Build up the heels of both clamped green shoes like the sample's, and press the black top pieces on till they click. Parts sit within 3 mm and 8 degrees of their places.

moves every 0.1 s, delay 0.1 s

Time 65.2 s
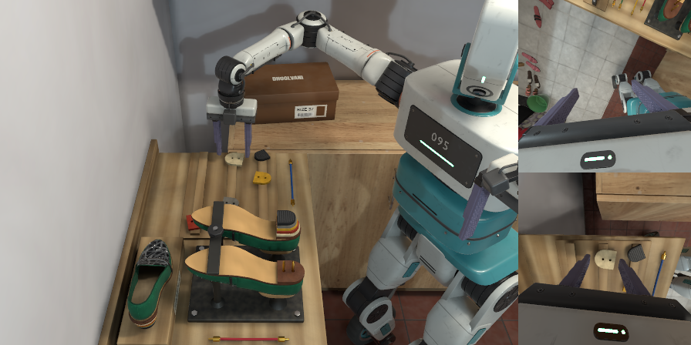C541 R482735542500600500599500487069e535663595 L594662385500600500451500587128e666617380

R500510500500501500474e500506501
R500506500
R500503500
hold
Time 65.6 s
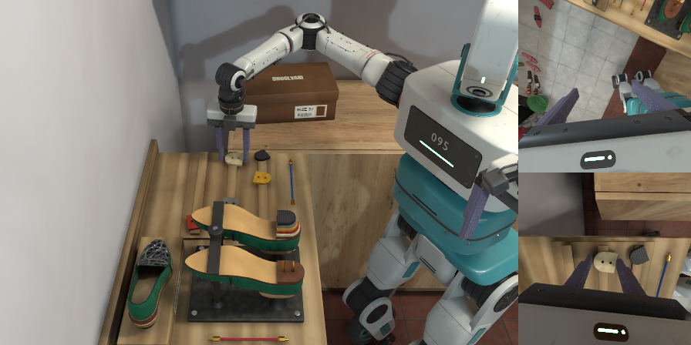C541 R482739542500600500599500486058e535665595 L594662385500600500451500587128e666617380

hold
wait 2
R500496500
R501490497500498500500
R505479485500490500500
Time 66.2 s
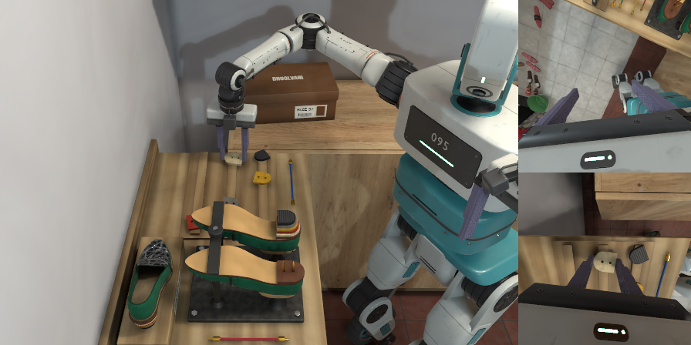C541 R482738542500600500599500486051e535665595 L594662385500600500451500587128e666617380

R508470471500482501500
R511468461500473500500
R512470455500466499500
R512472453500462500500
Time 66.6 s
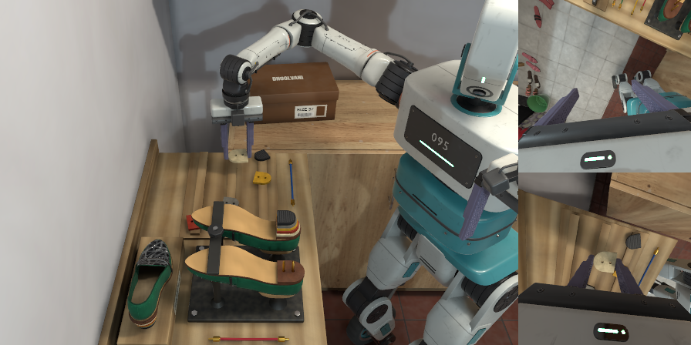C541 R485726531500600500599500513051e531661590 L594662385500600500451500587128e666617380

R513474454500460500500
R514477454500458500500e484479470
R513479454499457499500e486480469
R512480455499457499500e487483467
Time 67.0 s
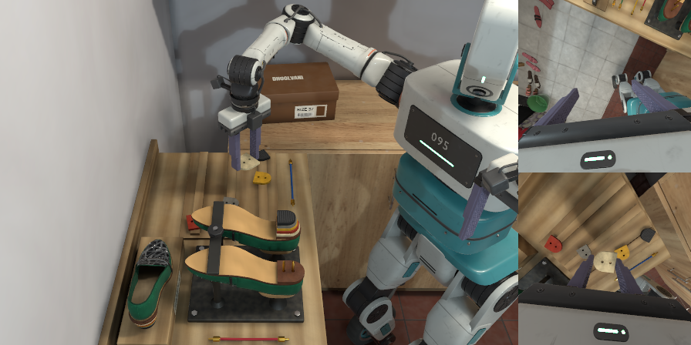C541 R492714508500600501567499575051e523652577 L594662385500600500451500587128e666617380

R512482455499457500500
R513483455499456500500
R513484455500455500500
R513486454500456500500
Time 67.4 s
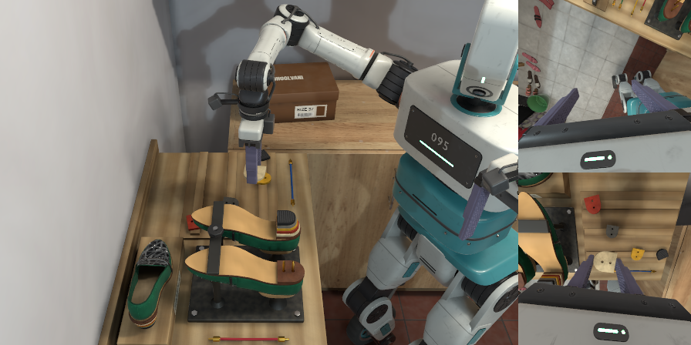C541 R498705487500600501505499600051e518645562 L594662385500600500451500587128e666617380

R512488453499456500500
R513490453499456500500e496493458
R514491452499457500500e499493455
R514493450499458500500
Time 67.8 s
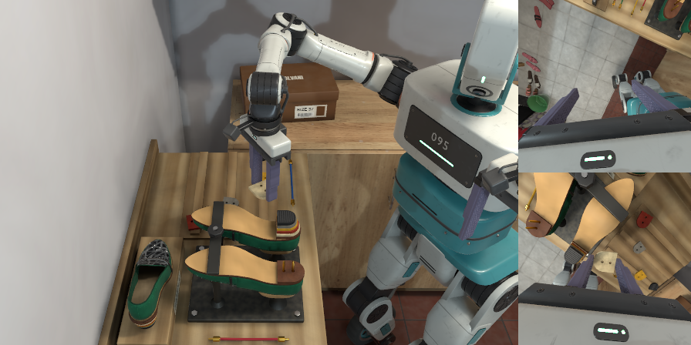C541 R503701469500600501448500585051e515642542 L594662385500600500451500587128e666616380

R514496448499459500500
R514499447499460501500
R514502448500463501500
R514506450500469500500
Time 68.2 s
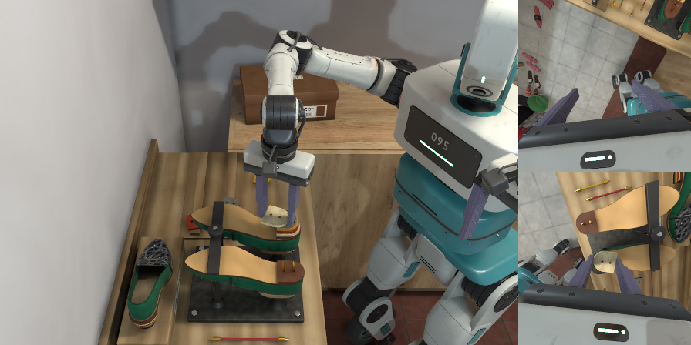C541 R510699443500600501405500530051e517642520 L594662385500600500451500587128e666617380

R512509454499475500500
R509509465499485501500
R506507476499495501500
R503504486
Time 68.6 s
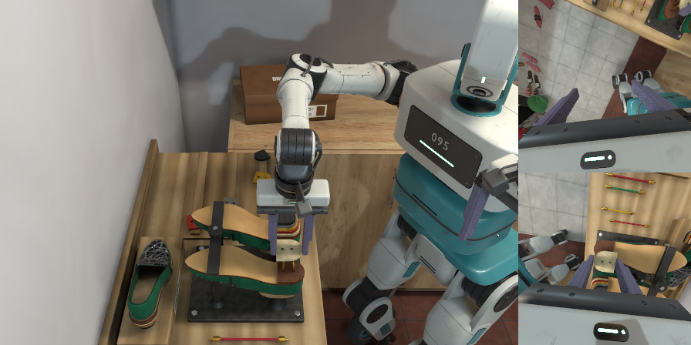C541 R516702425500600501400500500051e523645500 L594662385500600500451500587128e666617380

R501502493
hold
hold
hold
hold
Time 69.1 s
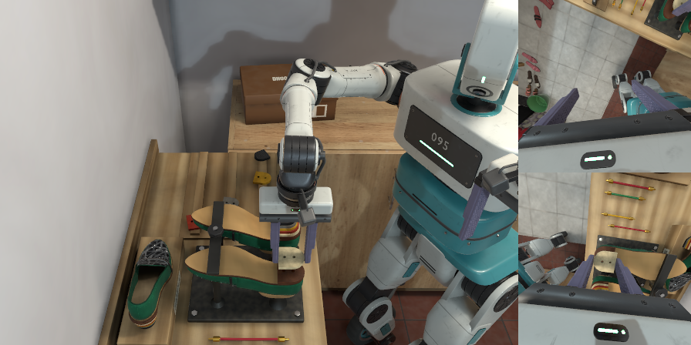C541 R516703422500600500400500500051e525646496 L594662385500600500451500587128e666617380

R500501500
R500503500500501500500
R500505500
R500506500
R500507500
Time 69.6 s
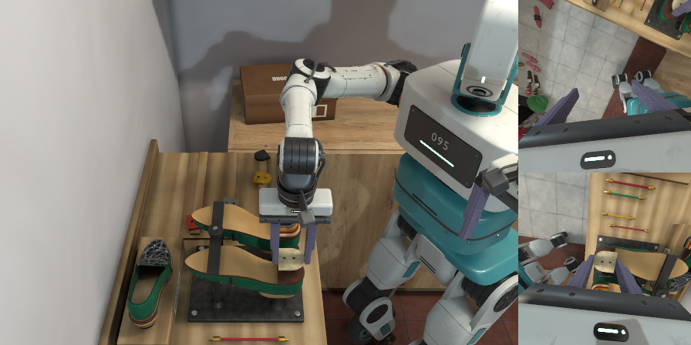C541 R516704422500600500400500501051e525647496 L594662385500600500451500587128e666617380

R500509500
R500511500
R500512500
R500512500
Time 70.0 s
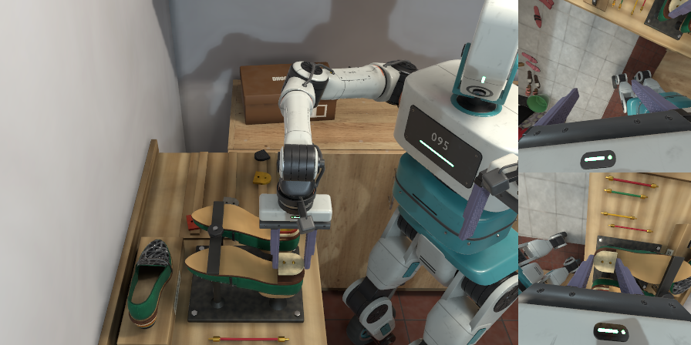C541 R516708422500600500400500501051e524649496 L594662385500600500451500587128e666617380

R500510500500500500511
R500506500
R499503500
hold
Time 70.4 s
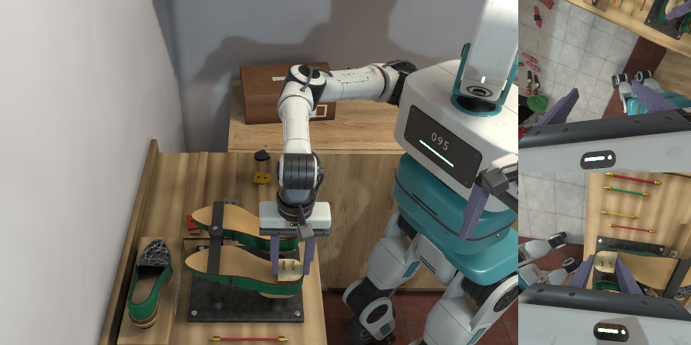C541 R516713422500600500400500501051e523651497 L594662385500600500451500587128e666617380

hold
hold
hold
R501500500
hold
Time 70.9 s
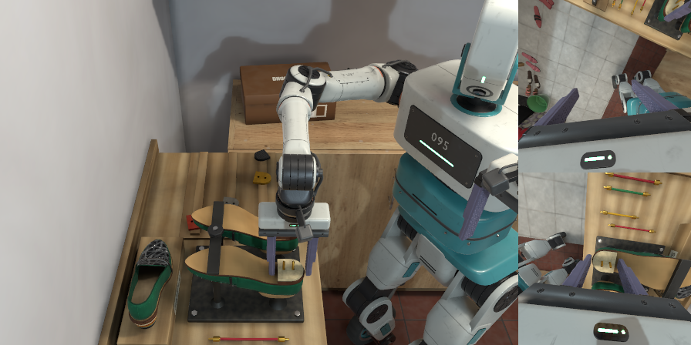C541 R516713422500600500400500501062e523651497 L594662385500600500451500587128e666617380

hold
hold
R500494500
R499486502
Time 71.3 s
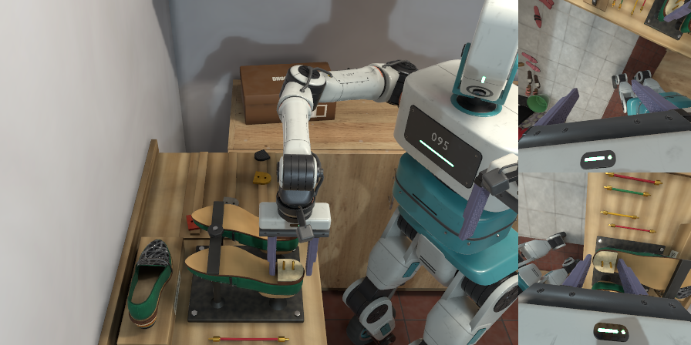C541 R516713422500600500400500501062e523651497 L594662385500600500451500587128e666617380

R496472510500499500500
R491461521500498500500
R481462534500497500500
R472470543500496500500
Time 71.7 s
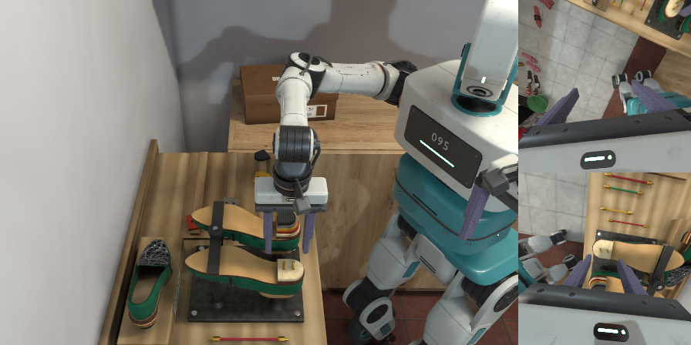C541 R513699429499600500400499499062e523645501 L594662385500600500451500587128e666617380

R465481546500496499500
R461489547500496499500e489496537
R458498545501495500500
R456505543501495500500
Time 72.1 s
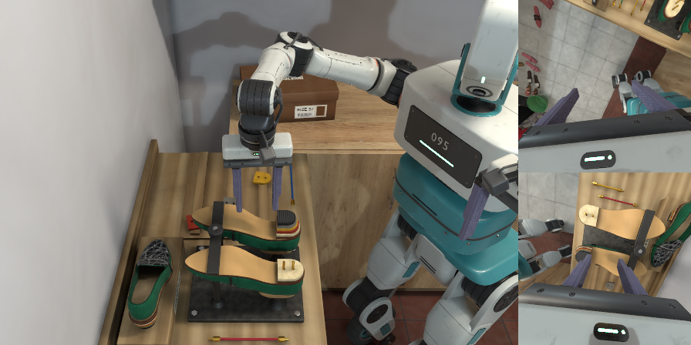C541 R499692447500600499400500493062e517642518 L594662385500600500451500587128e666617380

R455513541501495500500
R455520539500495500500
R458528536500495500500
R461534532501496501503
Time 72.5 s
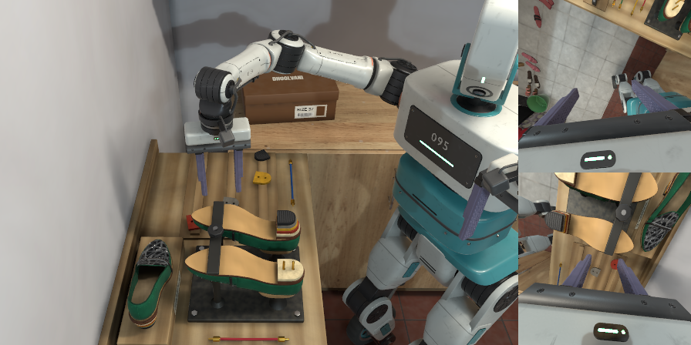C541 R477699467501600500401501484062e513647530 L594662385500600500451500587128e666617380

R466541527501496501500
R472546522500496501500
R481545516500497501500
R490540510
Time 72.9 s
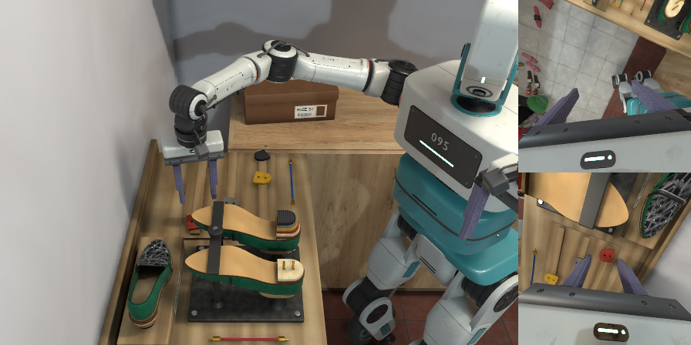C541 R463718479500600500402500478066e510656536 L594662385500600500451500587128e666617380

R496531505500499500500
R499522502
R500512500
R500505500
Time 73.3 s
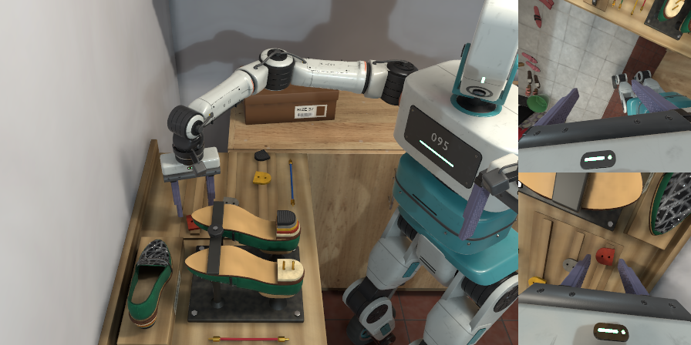C541 R461729481500600500403501477065e509663538 L594662385500600500451500587128e666617380

R500502500
hold
hold
hold
R500502500
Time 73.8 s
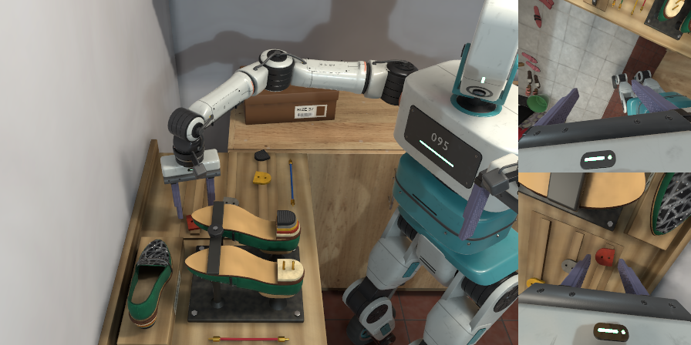C541 R461731481500600500403500477065e509663538 L594662385500600500451500587128e666617380

R500506500
R501512500
R500515500
R500513500
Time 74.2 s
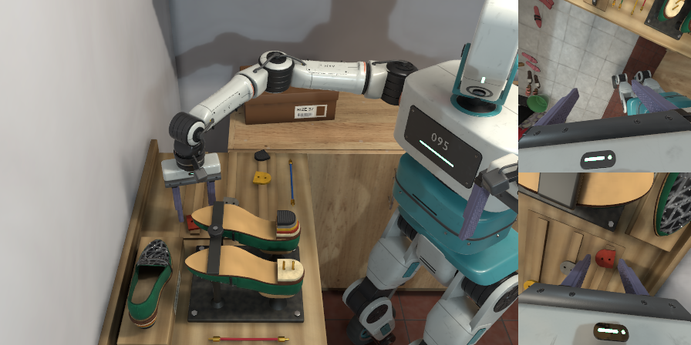C541 R461735481500600500403500477065e509665538 L594662385500600500451500587128e666617380

R500510500500500500474
R500506500
R500503500
hold
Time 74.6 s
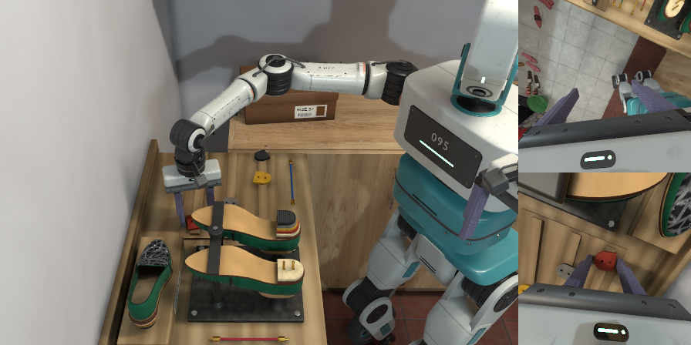C541 R461738481500600500403500477059e509667538 L594662385500600500451500587128e666617380

hold
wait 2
R500496500
R500488500
R501471499500501500500e502483500
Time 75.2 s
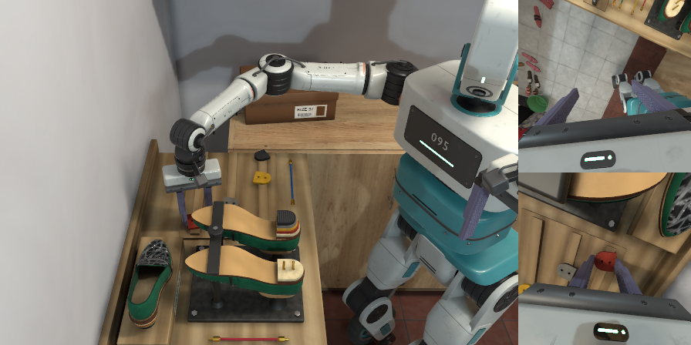C541 R461737481500600500403500477048e509667538 L594662385500600500451500587128e666617380

R503455498500502500500
R507445496500503500500
R512442493500503500500
R519444488500504500500
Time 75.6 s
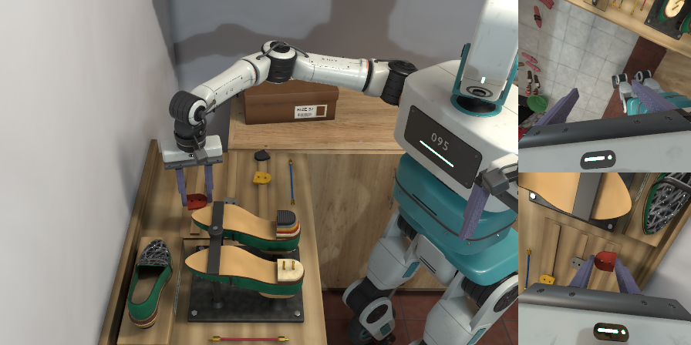C541 R463717479500600500402500480048e510658538 L594662385500600500451500587128e666617380

R526448482500504500500
R533457474501504499500
R538468467501505499500
R540481460500505500500
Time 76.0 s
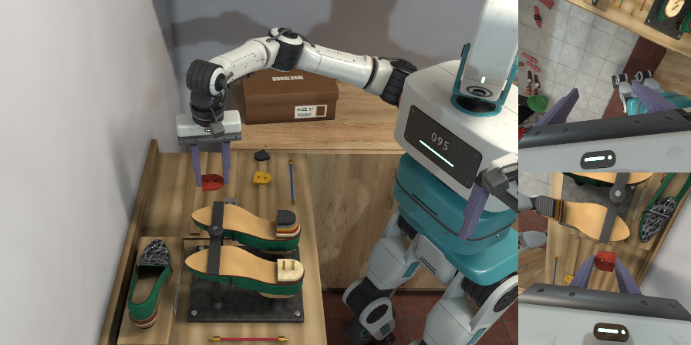C541 R476695470500600500401500487048e513647534 L594662385500600500451500587128e666617380

R541491456500504500500
R540501454500504499500
R538507452499505499500e508496467
R536513452499504500500
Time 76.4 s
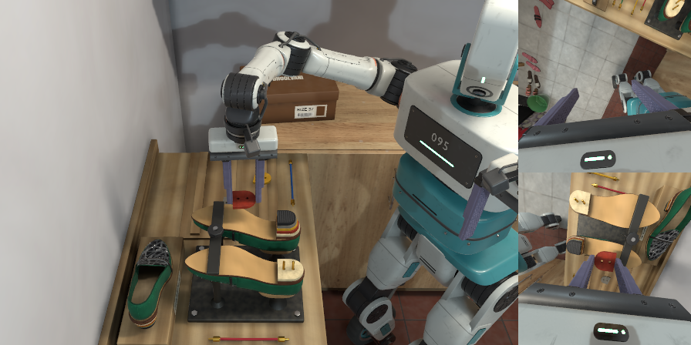C541 R494693450500600501400500494048e516643521 L594662385500600500451500587128e666617380

R535516453499503500500
R532518457499503500500
R528516462499503500500
R522513471
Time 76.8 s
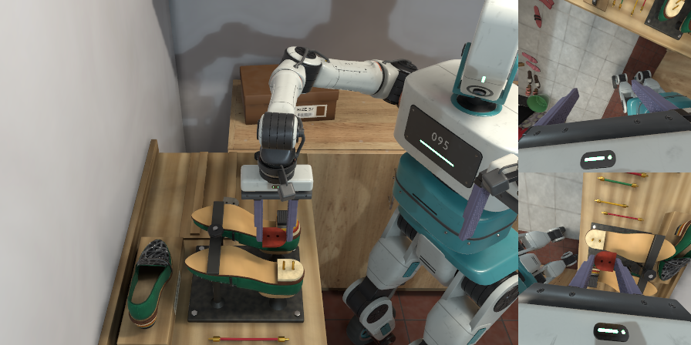C541 R509700430500600500400500499048e521644505 L594662385500600500451500587128e666616380

R516509480
R509505489
R504502495500500500500
R501500499
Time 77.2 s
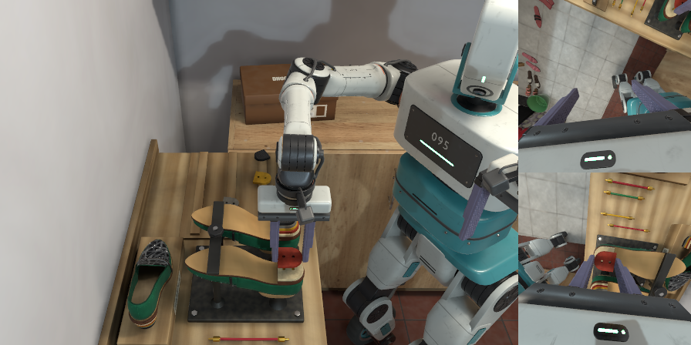C541 R516703423500600500400500500048e525646497 L594662385500600500451500587128e666616380

hold
hold
R500501500
R500503500
R500505500
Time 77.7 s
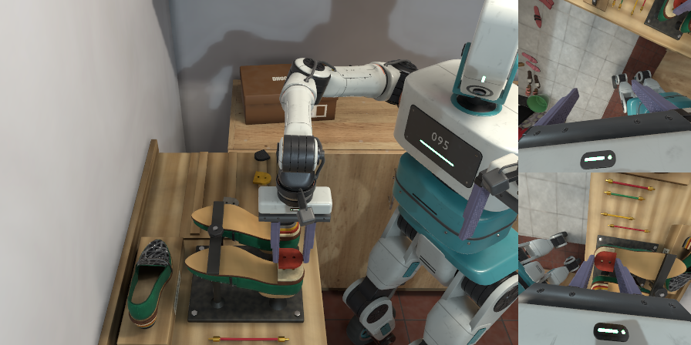C541 R516703422500600500400500500048e525646496 L594662385500600500451500587128e666616380

R500506500
R500508500
R500510500
R500512500
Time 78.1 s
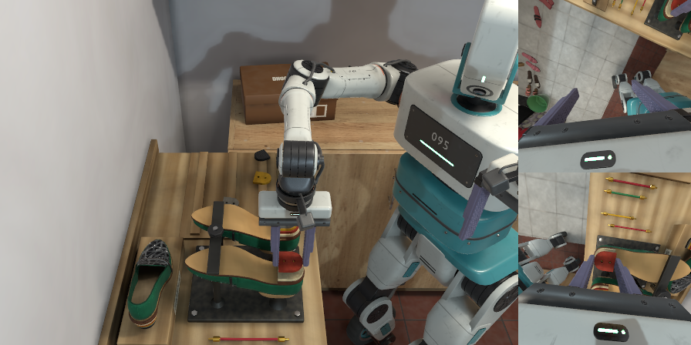C541 R516707422500600500400500500048e524647496 L594662385500600500451500587128e666616380

R500512500500500500511
R500508500
R500504500
hold
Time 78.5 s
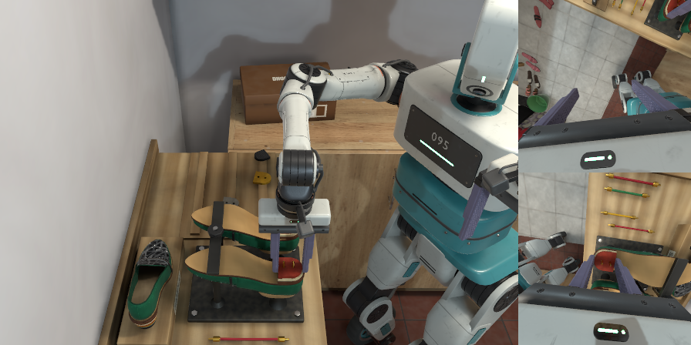C541 R516711422500600500400500500048e523650497 L594662385500600500451500587128e666616380

R500501500
hold
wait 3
R500494500
R499487503
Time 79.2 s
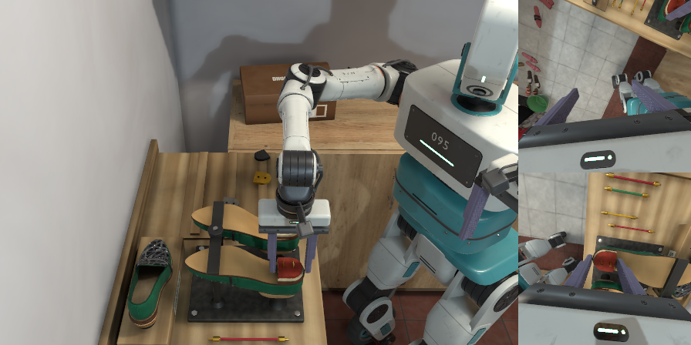C541 R516711422500600500400500500059e523650497 L594662385500600500451500587128e666616380

R497478518
R494473536500501500500
R490478550500503500500
R489487559500503500500
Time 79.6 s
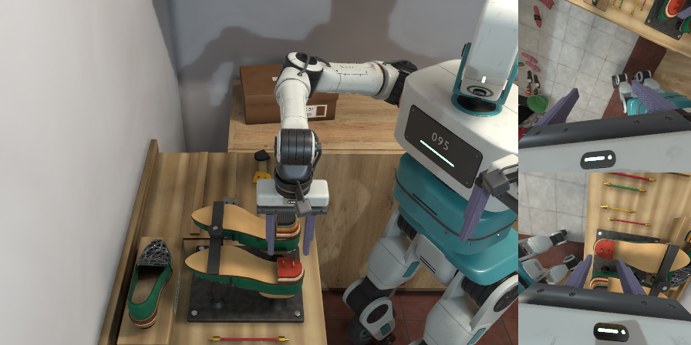C541 R514702430499600500400499501059e521645505 L594662385500600500451500587128e666616380

R489496562500503499500
R489502562501504499500e491501561
R490509562501504499500e495505558
R491514561501504499500e498512559
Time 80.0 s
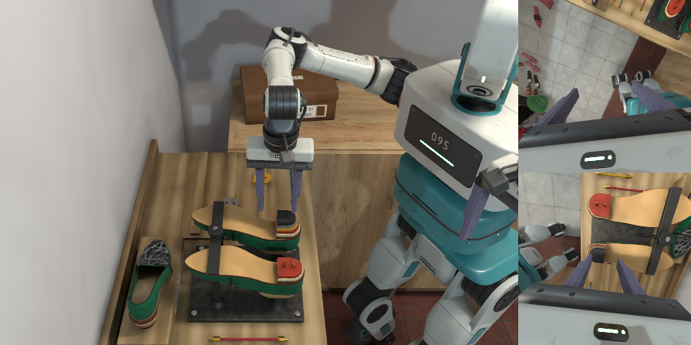C541 R509700457499600499400499506059e514644532 L594662385500600500451500587128e666617380

R491521561501504500500e502516557
R492525559501504500500e507517556
R494528557501504499500
R495530556501504499503
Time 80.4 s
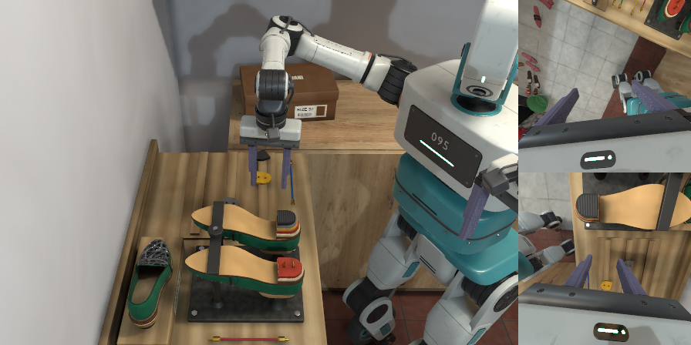C541 R505708484499600499401499512059e515650558 L594662385500600500451500587128e666617380

R496530554501503500500
R496528552501503500500
R497526546
R498523538501501500500
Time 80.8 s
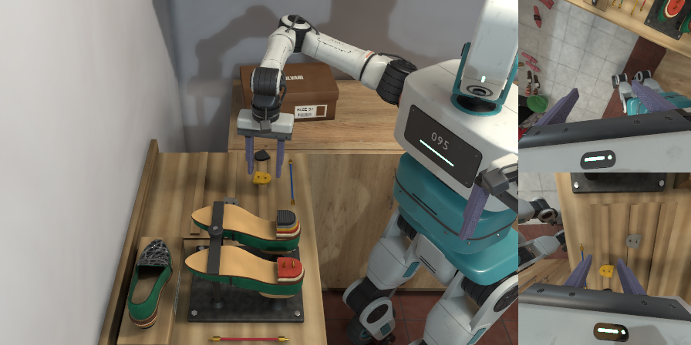C541 R503721508500600499402500517062e523660581 L594662385500600500451500587128e666617380

R499518527501501500500
R500514517
R499509508
R499505502
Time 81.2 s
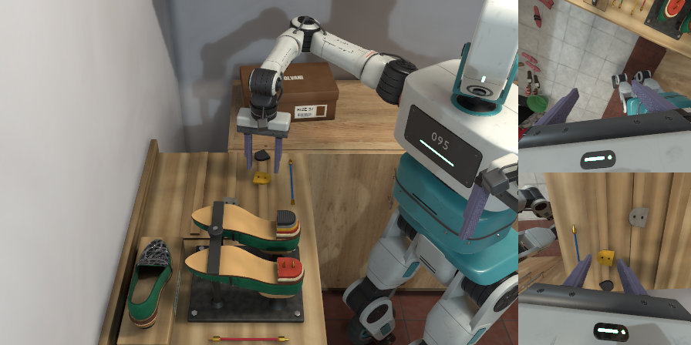C541 R503729521500600500402500519062e531666591 L594662385500600500451500587128e666616380

hold
hold
hold
R500503500
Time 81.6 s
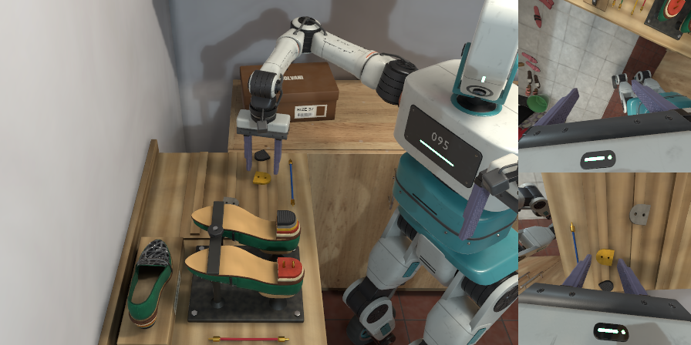C541 R502731522500600500402500519062e531666591 L594662385500600500451500587128e666616380

R500507500
R500511500
R500514500
R500514500
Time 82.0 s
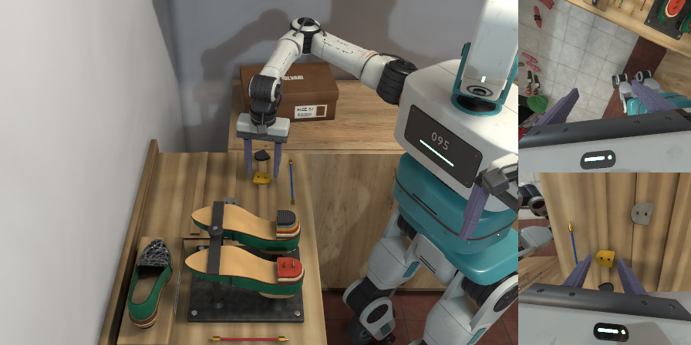C541 R502734521500600500402500519062e531667591 L594662385500600500451500587128e666616380

R500511500500500500474
R500506499
R500503500
hold
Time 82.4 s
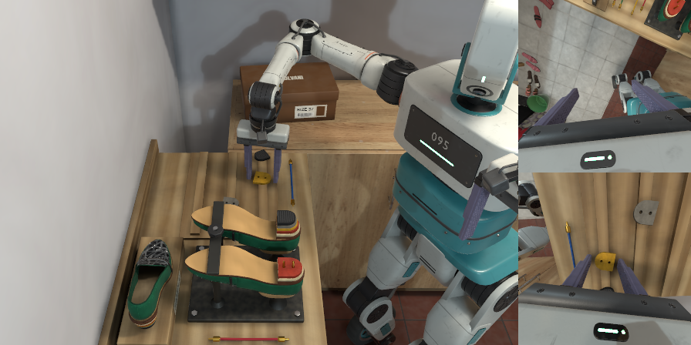C541 R502739521500600500402500519062e531668591 L594662385500600500451500587128e666616380

hold
hold
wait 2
R500495500
R501488497
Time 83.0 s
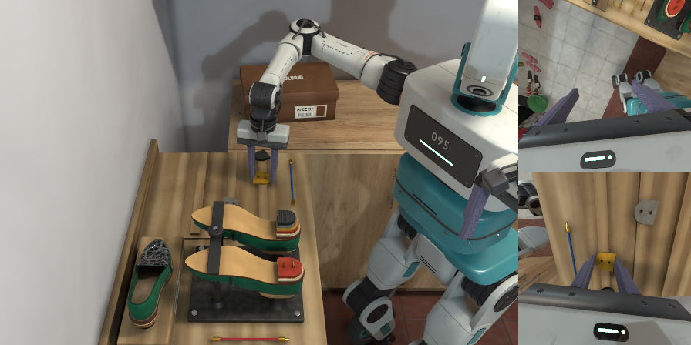C541 R502739522500600500402500519045e531668591 L594662385500600500451500587128e666616380

R502476486500499500500e492488490
R504465473e484482480
R505460463500498500500e479480471
R506460455500497499500e476479463
